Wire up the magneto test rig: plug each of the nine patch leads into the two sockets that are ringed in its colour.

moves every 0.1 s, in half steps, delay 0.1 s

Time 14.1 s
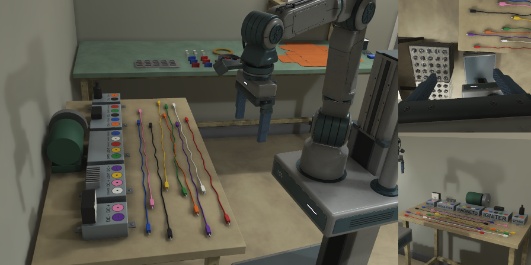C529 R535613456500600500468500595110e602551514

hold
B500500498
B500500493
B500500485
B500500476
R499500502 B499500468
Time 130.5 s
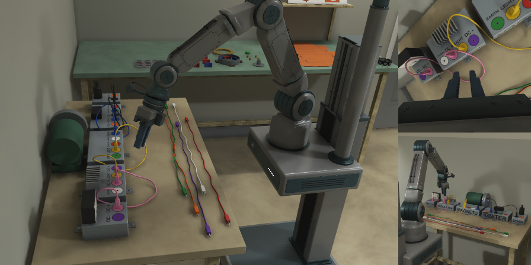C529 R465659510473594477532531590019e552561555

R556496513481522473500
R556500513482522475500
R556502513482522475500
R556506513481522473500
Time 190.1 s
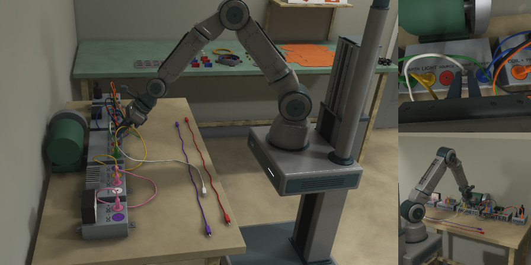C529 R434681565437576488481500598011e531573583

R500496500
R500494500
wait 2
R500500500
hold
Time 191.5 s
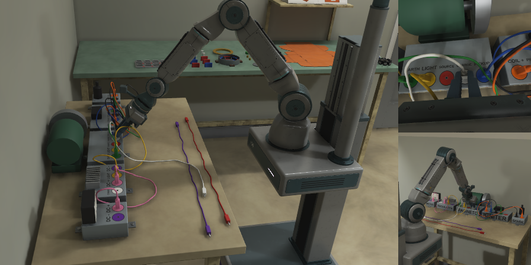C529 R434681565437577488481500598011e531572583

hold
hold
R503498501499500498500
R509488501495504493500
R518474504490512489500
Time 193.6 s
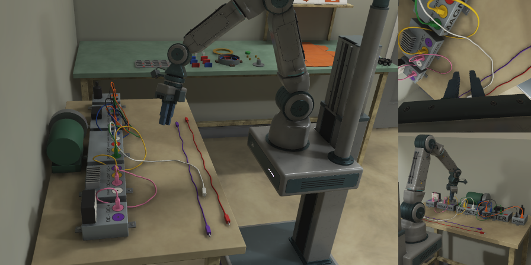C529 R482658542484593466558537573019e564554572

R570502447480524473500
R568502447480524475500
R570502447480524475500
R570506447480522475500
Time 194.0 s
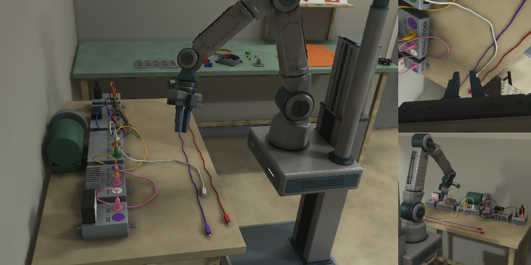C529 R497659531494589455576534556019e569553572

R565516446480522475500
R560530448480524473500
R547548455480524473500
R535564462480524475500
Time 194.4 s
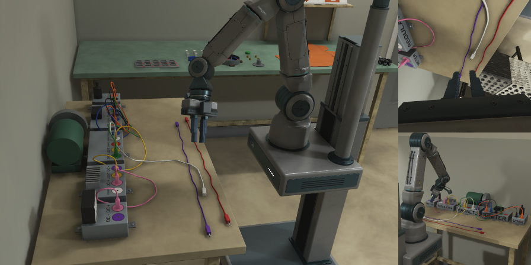C529 R510663520501582443589525537019e568553571

R519576472480524475500
R508578480480524475500
R501568487480524475500
R500552489481524477500
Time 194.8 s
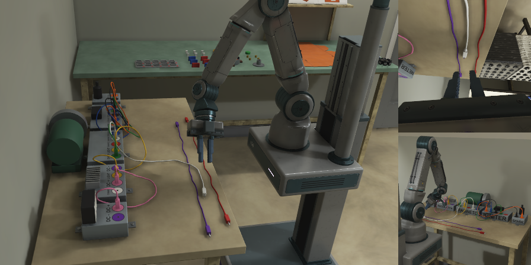C529 R514679515504573432598512519019e550560569

R502536493482520481500
R499522496486514486500
R497510499493508492500
hold
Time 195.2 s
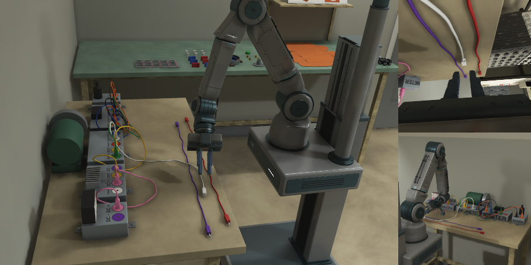C529 R514686513504564423600500505019e540566571

hold
hold
R500506496502498510500
R502512489501496519500
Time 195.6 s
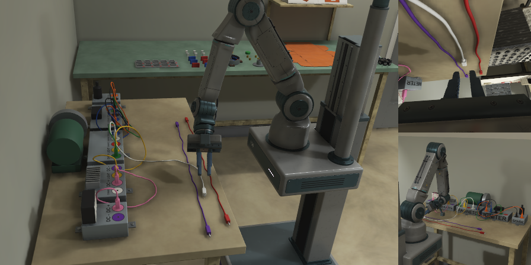C529 R514686513502564423600502505019e540566571

R503516480498496524500
R502520476498498524500
R501524474
R502528476
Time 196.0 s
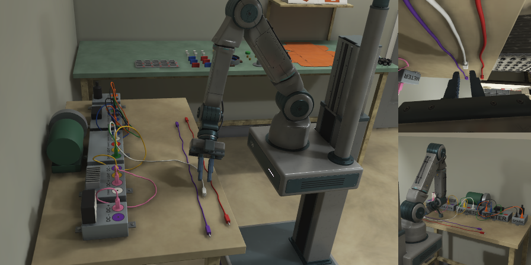C529 R514690508494564423598517507019e537568568

R501524480501500502500
R501516487
R502510493500500500500
R501508497
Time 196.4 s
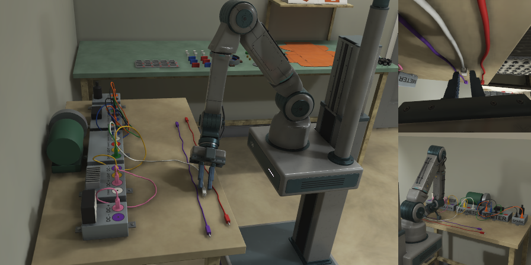C529 R514694505494564423598518507019e534571565

R499506498
R500504500
hold
hold
R500502500500500500481
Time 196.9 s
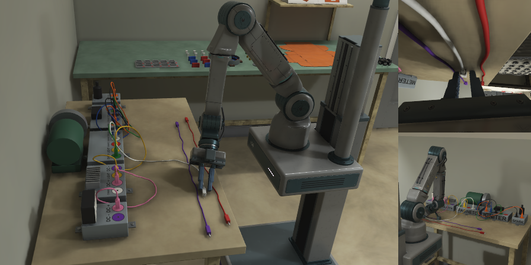C529 R514695505494563423598517507019e533572565

hold
hold
hold
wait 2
R498492505507494506500
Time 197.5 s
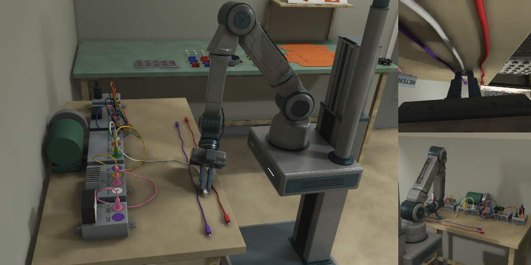C529 R515695505494563423598517507011e533572565

R498480511511490513500
R499458520517484517500
R501440527521480522500
R499428532524476523500
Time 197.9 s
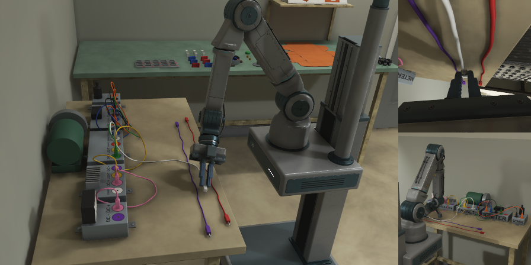C529 R514689508494569428595525517011e545563566

R501424532524476523500
R498424530522476524500
R497422527522478526500
R491422522524478525500
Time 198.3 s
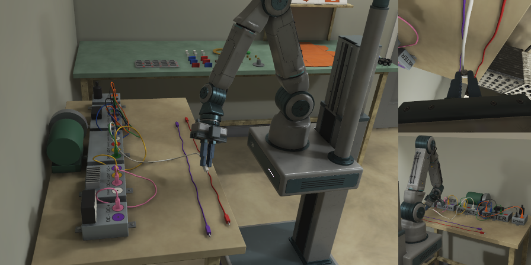C529 R514673514492579439585537537011e567553570

R483424517524476523500
R465436504524476523500
R445452490524476523500
R433472474522476526500
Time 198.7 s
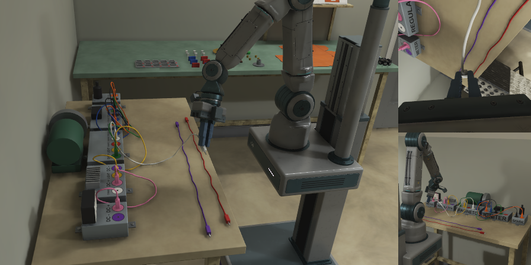C529 R509659517487586451570543557011e578551571

R428486467522476526500
R429496462522478526500
R426498461522478526500
R426500461522476524500
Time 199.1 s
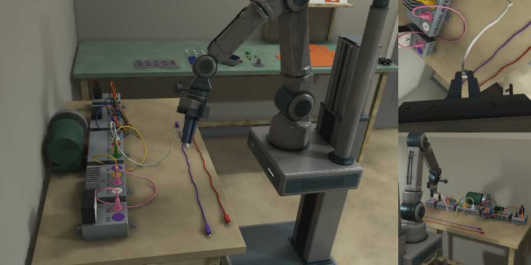C529 R494656510478590463551543574011e569553566

R427500463524476523500
R427500463524478525500
R427500463522478526500
R427500463522478526500
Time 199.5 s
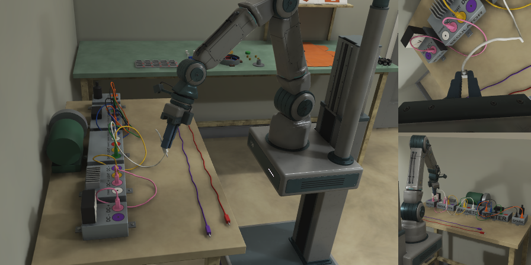C529 R479656502468591473531537588011e560558557

R427502463522478526500
R428504461522476526500
R429508462522476526500
R433522467522478526500
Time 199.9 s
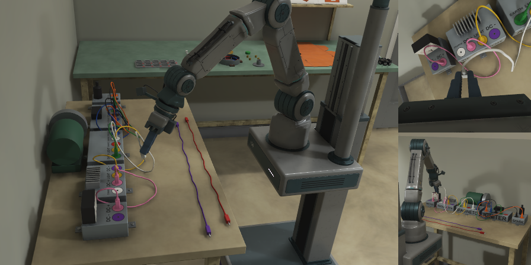C529 R464656494456588481509525596011e553564546

R438538472522478526500
R451554477522476526500
R465564485522478524500
R480562492518482521500
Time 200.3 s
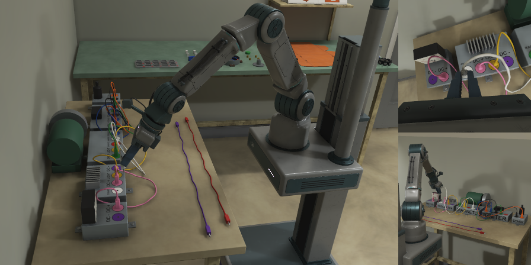C529 R452665488443581486490510599011e549572534

R490552497514486516500
R496536501507492508500
R497522503
R499510503500500500500
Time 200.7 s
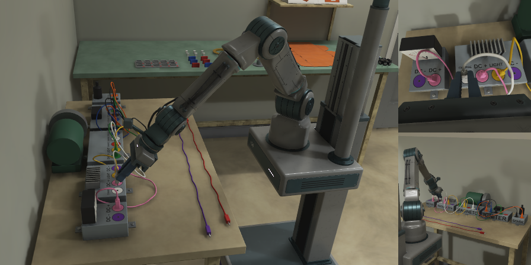C529 R450675487437577488481500598011e550577525

R500504500
hold
hold
hold
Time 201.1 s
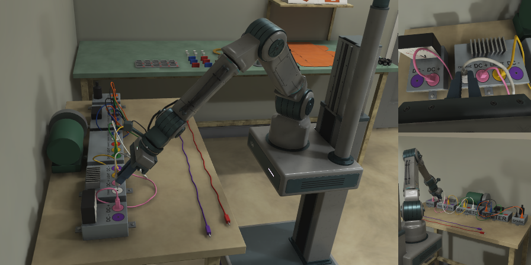C529 R450676487437577488481500598011e550577525

R499502503
R499506503
R499510503
R500512500
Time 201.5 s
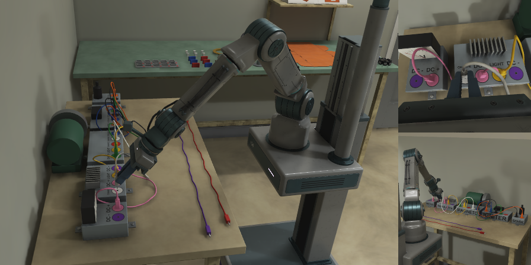C529 R450676487437577488481500598011e549578525

R500512500
R500512500
R501512502
R501514502
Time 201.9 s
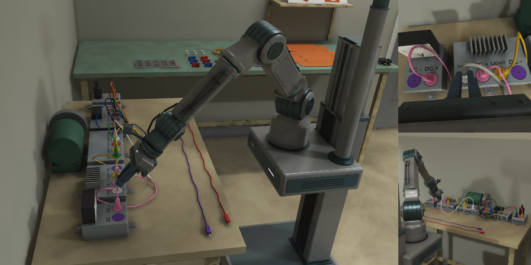C529 R450679487437577487481500598011e549579523

R501516502
R500516500
R500518500
R500520500
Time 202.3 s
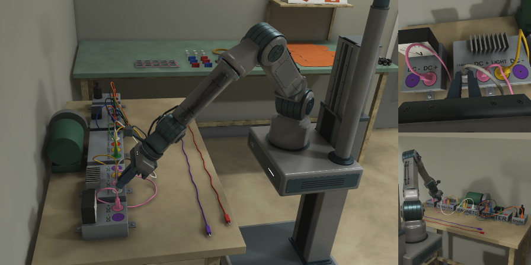C529 R450680487436576487481500598011e549580521

R500522500
R499524503
R498528501
R498534501
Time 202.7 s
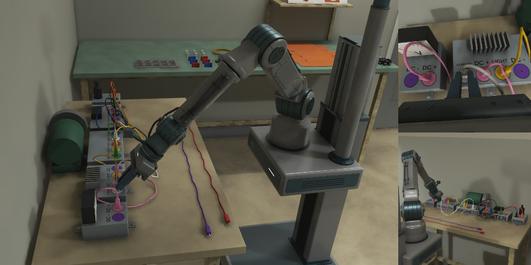C529 R450681487436575487481501598011e550581520

R500538500
R497504499501500497500
R498504501
hold
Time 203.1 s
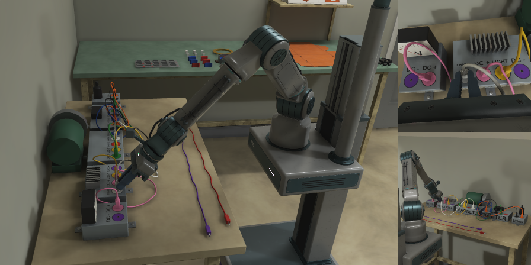C529 R450681487435575487481500598011e550580521

hold
hold
hold
R501500502503500497500
R501496502
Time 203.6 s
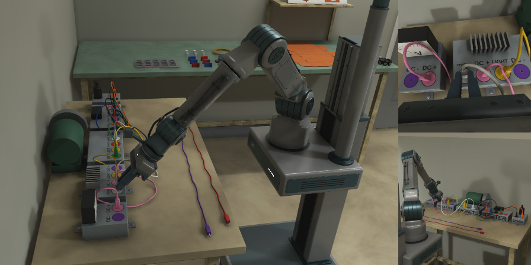C529 R450681487436576487481501598011e549580521

R501496502501500497500
hold
hold
R501496502500500500510
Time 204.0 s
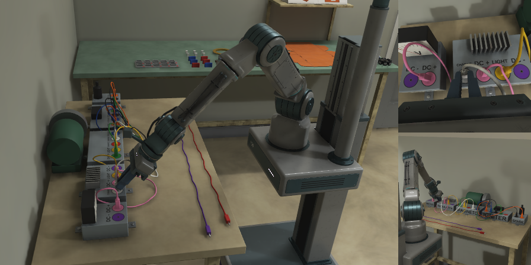C529 R449681487437577488481500598011e549580522

R501496502500500500508
R502494499502500499500
R511488500507496495500
R523472504512490491500
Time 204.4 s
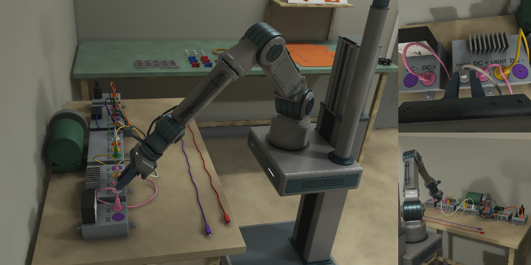C529 R450680487437577488481499598019e549579524

R540444511519482487500
R556422513525478482500
R563412526527476481500
R559416544529476481500
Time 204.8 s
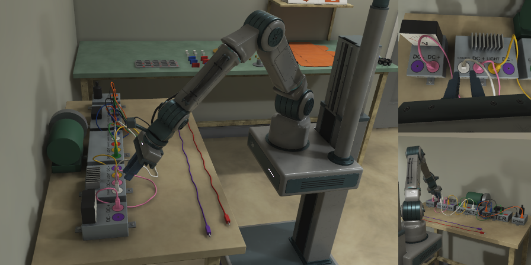C529 R459668490447584492468488594019e551568538

R547442576528476479500
R538470603528476479500
R531494619528476479500
R529500619528476479500
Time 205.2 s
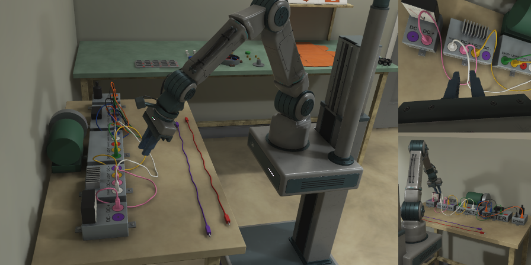C529 R468658506459591502450476583019e556561551

R527504620529478481500
R527504620527478481500
R527504620528478479500
R527502620528476479500
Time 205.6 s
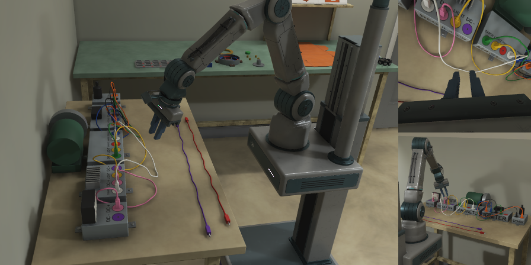C529 R474658531470594514433469567019e558558559

R525502621529476481500
R527502620529476481500
R527502620529478481500
R526502618527478481500
